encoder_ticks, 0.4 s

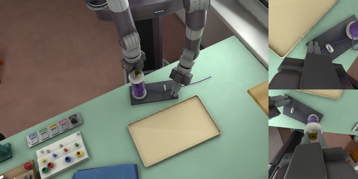R joints -21 22 38 99 0 21 -17, 379 -69 201, 0 0 -100, 61 -79 0, 29. L joints 0 40 79 62 -38 -38 -2, 410 104 28, 45 -38 -81, -64 -77 0, 5. Torso joints 804. Base. Camera 972 -35 1089, -50 -5 -87, 9 99 -11
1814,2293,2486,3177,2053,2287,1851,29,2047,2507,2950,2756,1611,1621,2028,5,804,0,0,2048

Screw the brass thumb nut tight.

1815,2300,2481,3171,2050,2297,2426,23,2045,2516,2947,2749,1614,1628,2029,7,804,0,0,2048
